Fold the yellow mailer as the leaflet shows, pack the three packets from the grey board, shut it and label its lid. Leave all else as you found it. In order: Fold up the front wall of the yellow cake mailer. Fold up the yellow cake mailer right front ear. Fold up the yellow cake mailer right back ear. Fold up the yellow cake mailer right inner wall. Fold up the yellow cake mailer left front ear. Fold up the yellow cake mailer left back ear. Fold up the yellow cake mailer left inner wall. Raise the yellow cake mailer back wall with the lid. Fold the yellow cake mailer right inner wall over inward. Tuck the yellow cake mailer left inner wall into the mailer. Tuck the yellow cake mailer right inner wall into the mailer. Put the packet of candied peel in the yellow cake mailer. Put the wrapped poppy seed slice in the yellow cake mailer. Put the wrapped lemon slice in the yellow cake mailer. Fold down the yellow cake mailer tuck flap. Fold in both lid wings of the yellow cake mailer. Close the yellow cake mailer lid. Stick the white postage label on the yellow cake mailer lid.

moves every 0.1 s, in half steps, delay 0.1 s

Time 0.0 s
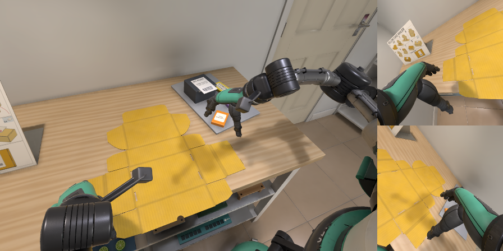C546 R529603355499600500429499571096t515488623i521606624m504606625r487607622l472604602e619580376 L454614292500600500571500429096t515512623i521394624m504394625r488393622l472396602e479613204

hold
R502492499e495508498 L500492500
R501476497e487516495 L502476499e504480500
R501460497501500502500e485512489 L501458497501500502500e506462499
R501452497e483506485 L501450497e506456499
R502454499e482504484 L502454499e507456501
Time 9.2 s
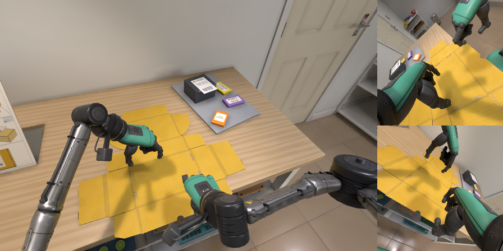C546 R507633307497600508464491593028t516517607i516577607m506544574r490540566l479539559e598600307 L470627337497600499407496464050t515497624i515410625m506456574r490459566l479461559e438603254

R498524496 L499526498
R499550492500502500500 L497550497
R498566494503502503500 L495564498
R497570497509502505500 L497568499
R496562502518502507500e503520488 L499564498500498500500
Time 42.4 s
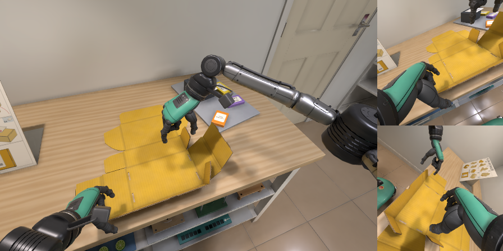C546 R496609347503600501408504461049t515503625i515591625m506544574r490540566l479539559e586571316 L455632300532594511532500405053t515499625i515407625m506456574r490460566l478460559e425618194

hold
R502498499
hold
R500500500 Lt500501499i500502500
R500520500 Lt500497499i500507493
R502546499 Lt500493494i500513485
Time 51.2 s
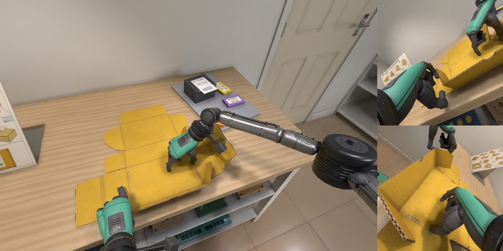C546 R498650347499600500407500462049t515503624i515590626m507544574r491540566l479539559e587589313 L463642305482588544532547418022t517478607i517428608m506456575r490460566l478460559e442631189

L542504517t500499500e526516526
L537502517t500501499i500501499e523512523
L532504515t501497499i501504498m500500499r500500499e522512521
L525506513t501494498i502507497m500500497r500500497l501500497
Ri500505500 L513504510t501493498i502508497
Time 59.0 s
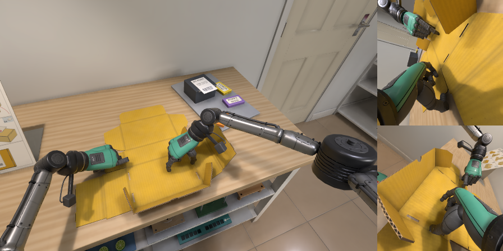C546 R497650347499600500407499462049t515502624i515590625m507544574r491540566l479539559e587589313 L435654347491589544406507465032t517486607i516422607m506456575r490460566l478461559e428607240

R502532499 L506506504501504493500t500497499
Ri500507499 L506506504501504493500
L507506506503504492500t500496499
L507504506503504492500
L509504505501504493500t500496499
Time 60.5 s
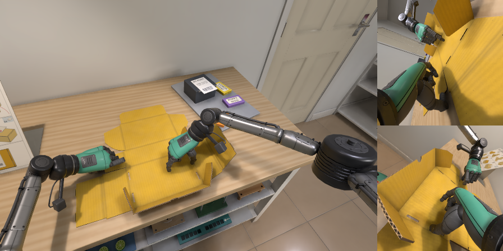C546 R498650347499600500407499462048t515503624i515589626m507544574r491540566l479539559e587589313 L435653347509586550407525474029t516484607i516422607m506456575r490460566l478461559e430609241

Ri500510498 L516502506501506491500
R502532499 L517502508501506491500
L517502508503506492500
Ri499511499 L516502506503506492500
L516502506501504491500
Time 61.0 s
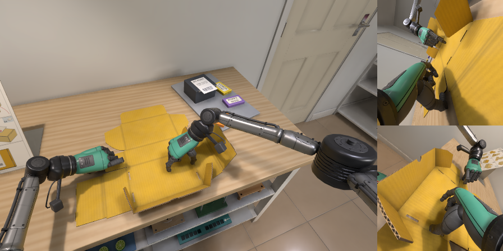C546 R498650347499600500407500462049t516503624i515590625m507544574r491540566l479539559e587589313 L435652347515584552407530478029t515483607i516422607m506456575r490460566l478461559e431608243

L516502506501504493500
L516502506503506492500
Ri499512499 L516502506502506490500t502496497
L517500508503506492500
L518494507
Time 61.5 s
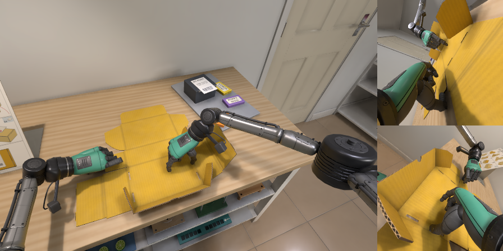C546 R498650347499600500407499462049t515503624i515589626m507544574r491540566l479539559e587589313 L435652346521582553409536481029t515483607i516422607m506456575r490460566l478461559e432608244

L521488508
Ri499513497 L522482510498502496500t502496498
L524478510t503496498
L529474512
Ri499513497 L534474514t503497498
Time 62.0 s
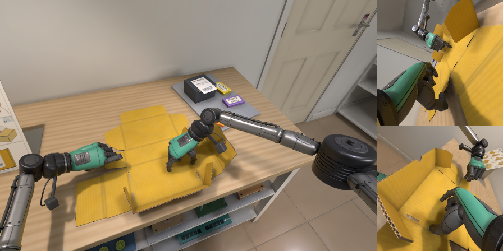C546 R498650347499600500407499462049t515503624i515590625m507544574r491540566l479539559e587589313 L437646347522581553409537482028t515483606i516422607m506456575r490460566l478461559e431607244

L540474518e497498499
Ri499513498 L545478520t504499499
Rt500501501 L546482522
Ri499502500 L542476521t501502500
Ri499499501 L542488521t500502500
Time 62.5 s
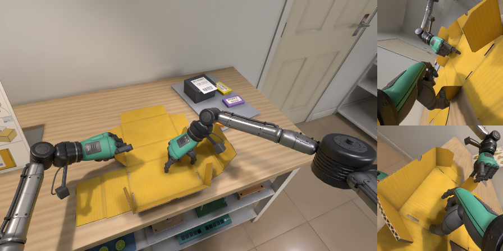C546 R498650347501600501407502462054t515503624i515601624m507544574r491540566l479539559e586589313 L447638351524582553409538483026t519480605i516422607m506456575r490460566l478461559e431607244

Ri499497501 L544500521t499503500
Ri500495501 L544512521t498503500
Ri500494501 L540520522t498503500
Ri500493501 L538526523
Ri500491502 L537530521t499502500
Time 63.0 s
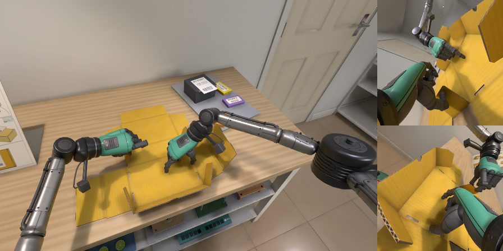C546 R497650346501600501407501462055t515501625i514599624m507544574r491540566l479539559e586589313 L458639355524581553409538483028t517483606i516422607m506456575r490460566l478461559e435608247

Rt500503500i500490502 L536536517t499502500
Ri501489502 L530536515t499502500
Ri501488502 L518526512
Rt501504500i501486501
Rt501505501i501485502
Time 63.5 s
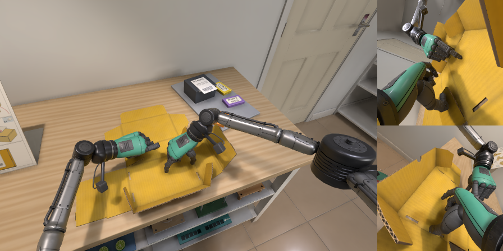C546 R497650346500600501407501462055t515500624i515598625m507544574r491540566l479539559e586589313 L466646358524581553409538483030t516484607i516422607m506456575r490460566l478461559e441610250

Ri501484502 Lt500500499
Rt500507501i501483502
Ri501482501
Rt500508500i501481501
Rt500509500i501480501
Ri502479501
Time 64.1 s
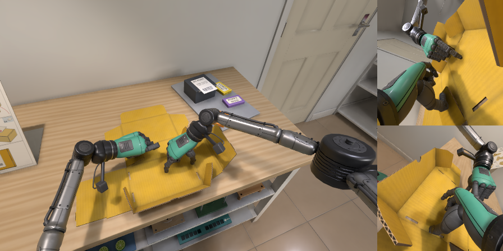C546 R497650346500600501407500462055t515500624i514596625m507544574r491540566l479539559e586589313 L466646358524581553409538483029t516484607i516422607m506456575r490460566l478461559e441610250

Rt501509501i502478501
Ri502478501 L500504504
Ri502477501
Ri502477500 L502504504
Ri502477500
L500504504
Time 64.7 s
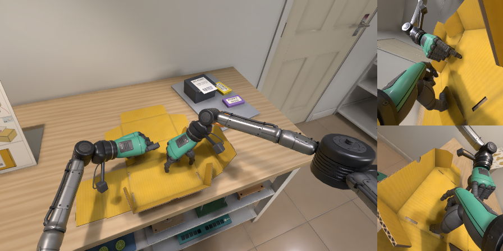C546 R496650346500600501407500462049t515504625i515592625m507544574r491540566l479539559e586589313 L466646358524581553409538483029t516483607i516422607m506456575r490460566l478461559e441610250

Ri501479500
L499488503497498503500
Rt501504500i501482500 L497462499494498507500
Ri501485500 L495442493493498509500e467478488
Ri500487500 L493434490491496510500
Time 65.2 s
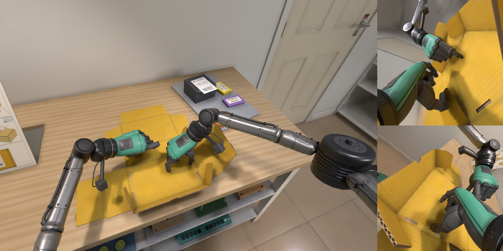C546 R496649346499600500407500462044t515506625i516585625m507544574r491540566l479539559e586589313 L466642358521583552408535481029t516483607i516422607m506456575r490460566l478461559e439609249

Rt501502499i500488500 L479442481489496511500t501500500
Rt501501500i500490501 L460460467489496509500
Rt501500500i500491501 L441478453491494508500
Rt500498500i500492501 L427492442491494508500
R509532505502502490500t500497500i500493501 L419500437491496508500t499500500
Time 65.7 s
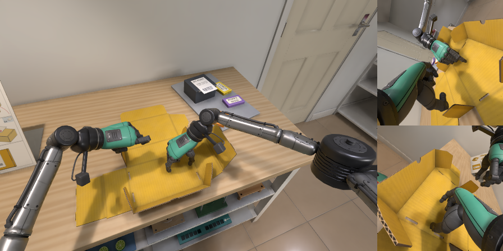C546 R497649346499600500407499462042t516507624i515585626m507544574r491540566l479539559e586589313 L457629349511588546407525475029t517483607i516422607m506456575r490460566l478461559e428604243

Rt500496500 L419504437490496507500e457486440
Ri500495500 L420506439490494507500e459482439
Rt499498500i499496500 L419508437491494508500
Ri499496500 L423522437491496508500
Ri499497500 L431542440492496506500
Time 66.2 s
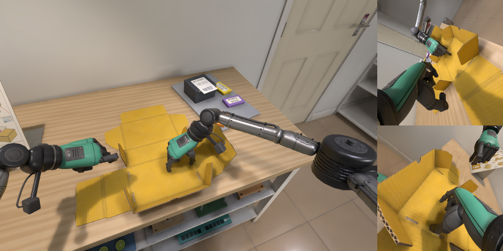C546 R497649346499600500407499463046t516504624i516586626m507544574r491540566l479539559e587590313 L435629330502592539407516468029t516483607i516422607m506456575r490460566l478461559e417601226

Ri499498500 L441560447491498504500
Ri499499500 L449572452491498504500
Ri499500500 L463572464493498503500
Rt500499500i499500500 L480564478
Ri499501500 L494554492
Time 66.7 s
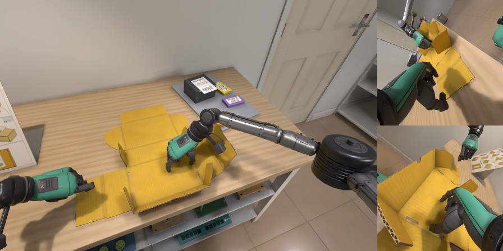C546 R497650346499600500407499462046t515504624i515587626m507544574r491540566l479539559e587589313 L421644315497594533407509465029t516483607i516422607m506456575r490460566l478461559e414601213

Ri499501500 L503544503498500501500
R506532504t500498500i499502501 L508534508
L508526509
Ri499503501 L506518508
Ri499503500
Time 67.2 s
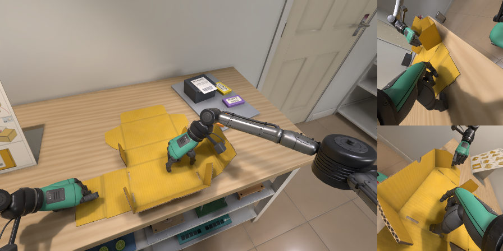C546 R497650346499600500407499462048t515503625i515588626m507544574r491540566l479539559e587589313 L421655314496595532407508465029t516483607i516422607m506456575r490460566l478461559e415604213

Rt500501500 Lt501500500
Ri499503499
Ri499504499
hold
hold
Ri498504500 L502506506
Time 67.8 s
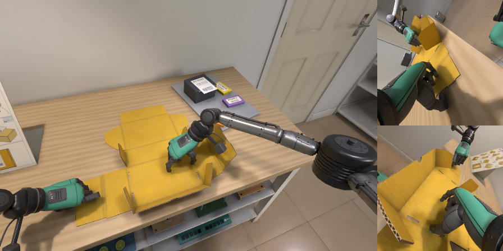C546 R498650346500600500407500463049t515503624i515589625m507544574r491540566l479539559e587589313 L422655314496595532407508465029t515483607i516422607m506456575r490460566l478461559e416605213

L506506508
Ri498505500 L509506511t502501500
L509506511500502500500
L507506512
L507506510499502498500e501496506
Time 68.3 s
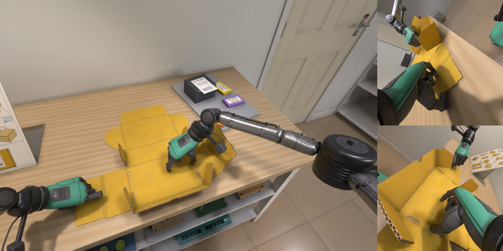C546 R498650346499600500407500462049t515503624i515589625m507544574r491540566l479539559e587589313 L423655315495595532407507465030t517484607i516422607m506456575r490460566l478461559e416605214

Rt501501500i499506500 L508506508500502496500
L505506507501504493500t499499500
L505506507502504490500
Ri499507500 L505506507502502490500
L505506507503502492500t498498499
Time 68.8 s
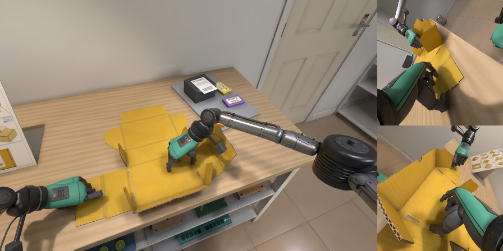C546 R498650346499600500407499462048t515503624i515589626m507544574r491540566l479539559e587589313 L424654315500594533406512467031t517485607i516422607m506456575r490460566l478461559e416605215

Ri498508499 L505506507501504493500t498497499
L505506507501504493500
Rt499499500 L506506508502504490500t498496499
L506506508502504490500
Ri499509498 L506506508503504492500
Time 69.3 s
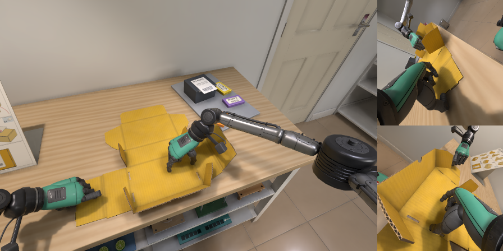C546 R498650346499600500407499462048t515503624i515589626m507544574r491540566l479539559e587589313 L424654315506593535407518469031t517485607i516422607m506456575r490460566l478461559e416605215

L506506508502504490500t497495498
L508506508502504490500
L508506508502504490500
Ri499510499 L508504509503504492500
L509504511503504492500t498496499
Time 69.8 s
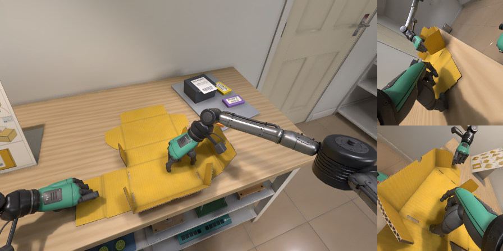C546 R498650346500600500407500463049t515503624i515589625m507544574r491540566l479539559e587589313 L423653315512592538407524471029t516484607i516422607m506456575r490460566l478461559e417606215

L511504511502504490500
Ri498510499 L511504511502504490500
Ri498511499 L511504511502504490500
L511504511502504490500
L511504511503506492500
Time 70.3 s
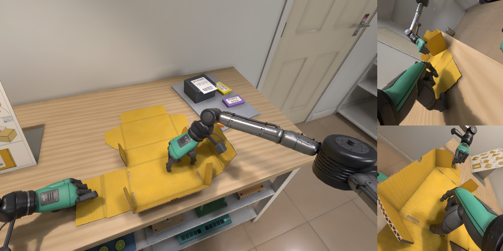C546 R498650346499600500407500463049t515503624i515589625m507544574r491540566l479539559e587589313 L424653315518590539408530473030t516484607i516422607m506456575r490460566l478461559e418607216

L511504511503506492500
Ri498511498 L511504511502504490500
Ri498512498 L511504511502504490500
L514504512502506490500t498495498
L514504512502506490500
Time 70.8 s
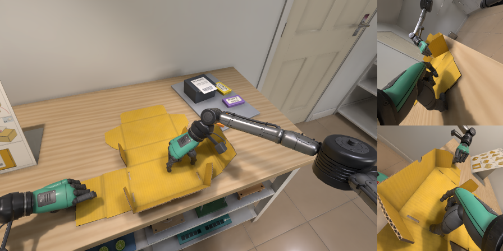C546 R498650346499600500407499462049t515503624i515590626m507544574r491540566l479539559e587589313 L424652315524588541410536476030t516484607i516422607m506456575r490460566l478461559e419608217

L514504512503504492500
Rt500501500 L514498512
Ri498513498 L516492513
L517484515500504496500t498494498
L520478516
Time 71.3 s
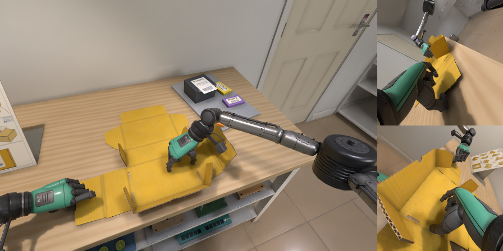C546 R498650346499600500407499462049t515503624i515590626m507544574r491540566l479539559e587589313 L424651314527587542410538478030t516484607i516423607m506456575r490460566l478461559e419608217

Ri499511497 L524474516
Rt500503500i500505498 L525474513t499495498
L529474516
Rt500504501i500503500 L531478517t500496499
Ri501501500 L534480518t501497499
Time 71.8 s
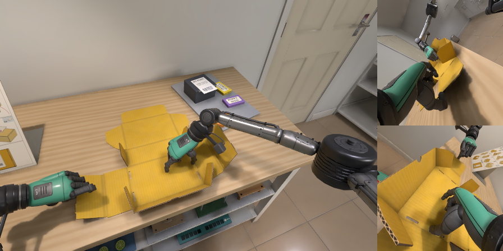C546 R498650346501600501407501463055t515501624i514597624m507544574r491540566l479539559e587589313 L427642316528586542410539478027t514481606i516422607m506456575r490460566l478461559e418607217

Ri501500501 L536486519t501499500
Rt500505500i501499501 L535502520t502500500e502502504
Ri502497501 L531514517t502502501
Ri502496501 L521494515t502503501
Rt500505500i501494501 L513470510t501503501
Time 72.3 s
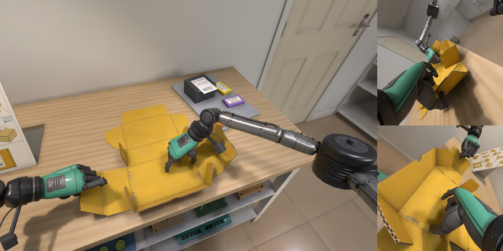C546 R498650347501600501407501463054t515502624i514598624m507544574r491540566l479539559e587589313 L435639319529586541411540479026t516480606i516422607m506456575r490460566l478461559e418607218

Ri501493502 L513462510
Ri501491502 L520462511t500502501
Rt499506501i501490502 L528466514
Rt499506501i501490502 L530468515
Rt499507501i501489502 L533472516
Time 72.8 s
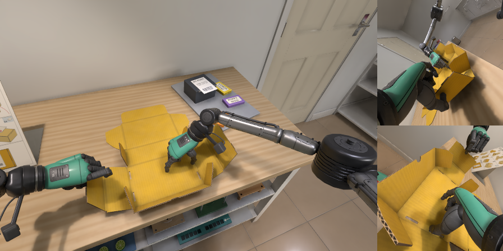C546 R497650347500600501407500463054t515501624i514596625m507544574r491540566l479539559e587589313 L441629321529586542411540479030t517484607i516422607m506456575r490460566l478461559e417605219

R504530500i502488501 L534474518
Ri502488501 L535476520
Rt499507501i502487501 L536478519t499499499
Rt499508500i502487501 L539484520
Ri502486501 L542488521
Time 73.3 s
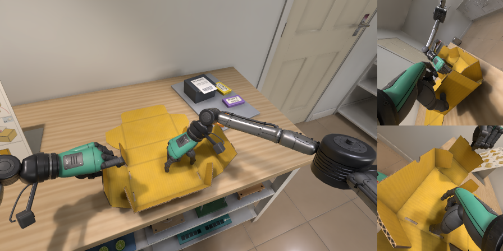C546 R497650347500600501407500463052t515502625i515594625m507544574r491540566l479539559e586589313 L450622325529586541411540479030t516484607i516422607m506456575r490460566l478461559e418605222

Ri502485501 L544490521500498500500t499499499e504496516
L544492521
Ri502484501 L542496521
Ri502484501 L544502522
Ri502483501 L544506522
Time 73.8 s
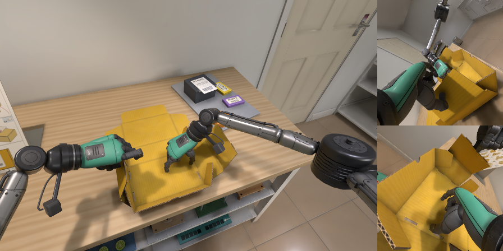C546 R497650346500600501407500463049t515504624i515594625m507544574r491540566l479539559e586589313 L462620330529586542411540479029t516483606i516423607m506456575r490460566l478461559e420605227

Rt499505501i502483501 L544512521
Rt499504501i502482501 L541518520t500501500
L536524519
Rt499503500i502482501 L532532519t501501500
Ri502482501 L526534515t501501500
